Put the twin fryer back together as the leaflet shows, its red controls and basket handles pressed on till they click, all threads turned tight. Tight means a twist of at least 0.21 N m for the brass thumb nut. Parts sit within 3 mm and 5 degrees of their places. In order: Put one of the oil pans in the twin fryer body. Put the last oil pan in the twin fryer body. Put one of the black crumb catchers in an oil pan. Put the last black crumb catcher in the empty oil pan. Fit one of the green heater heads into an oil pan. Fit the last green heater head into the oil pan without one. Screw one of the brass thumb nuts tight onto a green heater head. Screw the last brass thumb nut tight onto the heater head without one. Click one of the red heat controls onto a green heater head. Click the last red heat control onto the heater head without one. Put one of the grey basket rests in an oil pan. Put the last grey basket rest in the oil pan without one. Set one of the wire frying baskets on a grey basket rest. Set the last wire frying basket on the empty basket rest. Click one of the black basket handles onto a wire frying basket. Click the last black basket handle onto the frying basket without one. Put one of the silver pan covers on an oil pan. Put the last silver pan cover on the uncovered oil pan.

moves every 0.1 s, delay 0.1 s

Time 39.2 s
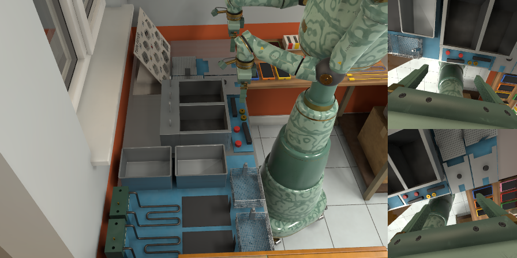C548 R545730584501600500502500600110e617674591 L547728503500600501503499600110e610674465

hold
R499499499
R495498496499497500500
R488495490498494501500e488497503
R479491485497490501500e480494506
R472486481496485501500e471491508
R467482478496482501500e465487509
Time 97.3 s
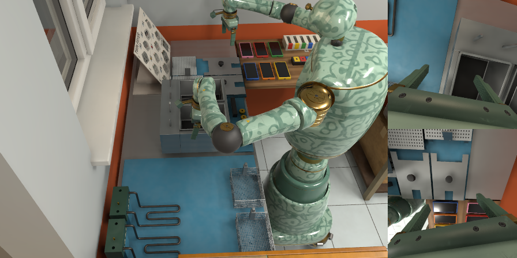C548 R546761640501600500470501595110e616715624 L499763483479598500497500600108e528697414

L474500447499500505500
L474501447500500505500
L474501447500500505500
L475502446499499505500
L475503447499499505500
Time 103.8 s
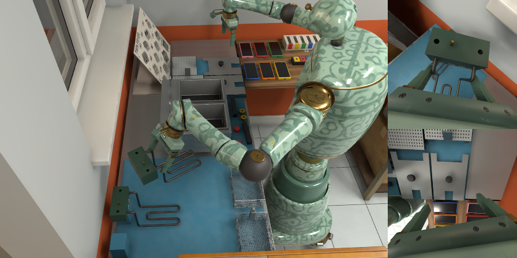C548 R546761640501600500470501595110e616715624 L469741430455585473449500586088e545697391

L519497557499510500500
L520496557500510500500e480494523
L520496556500510500500e480493525
L520496556500510501500e480493527
L520496556500510501500e480495530
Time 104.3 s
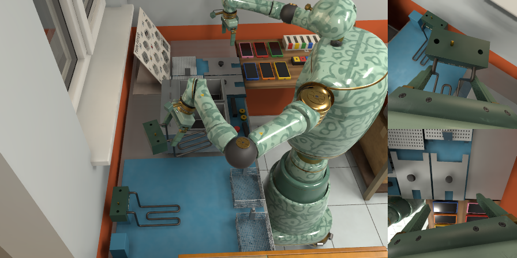C548 R546761640501600500470501595110e616716624 L479740459451585481464500593088e536696401

L520496556500509501500e480493534
L519496555500509501500e481494536
L519497555500510501500e483492538
L517500553500510501500e485495538
L514503550500510501500
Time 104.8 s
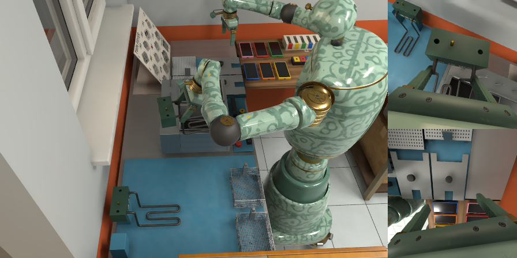C548 R546761640501600500470501595110e616715624 L488740488448585490480500598088e526692419

L506513542500510501500
L499520533500509501500
L496521521500507501500
L496514512500505501500
L498506505
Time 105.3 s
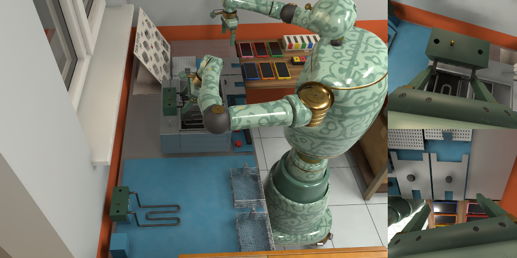C548 R546761640501600500470501595110e616715624 L489748506447585497495500600088e521696434

hold
hold
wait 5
L500503499501500502500
L499508499
L500513499
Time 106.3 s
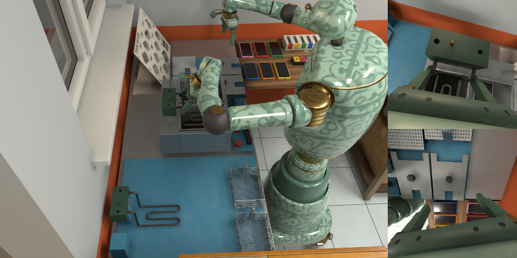C548 R546761640501600500470501595110e616715624 L488750506446584498497500600088e521698435

L501515500500499501500
L501515500
L501514500
L501512499
L501511499
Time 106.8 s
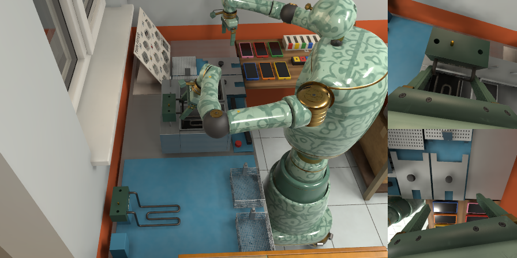C548 R546761640501600500470501595110e616715624 L488759506446584498496499600088e521703435

L501512500
L501514500
L501514500
L501510499
L501505499
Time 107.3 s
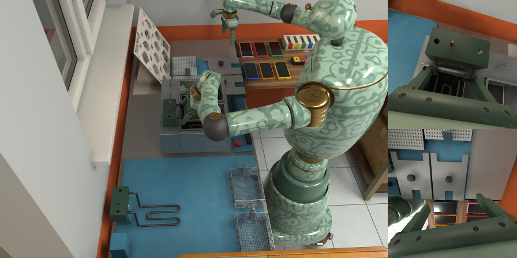C548 R546761640501600500470501595110e616715624 L488766506446584498496499600088e521707436

hold
hold
hold
L501500500500500500510
hold
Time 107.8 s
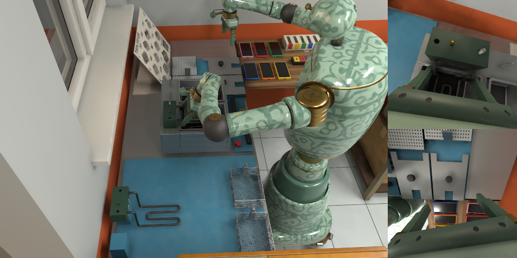C548 R546761640501600500470501595110e616715624 L488768506446584498496500600091e521708436

hold
hold
L500495499
L500487499
L500477500
L500467500
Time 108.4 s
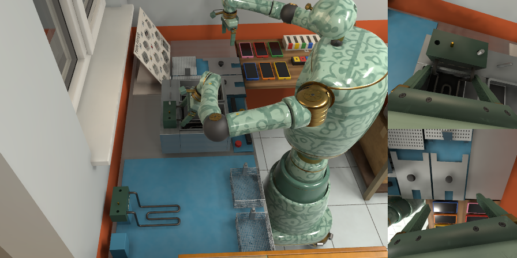C548 R546761640501600500470501595110e616716624 L488766506446584498496500600098e521707436

L500464498
L499469494
L495480486501500500510
L490490475501500499500
L485496464500500497500
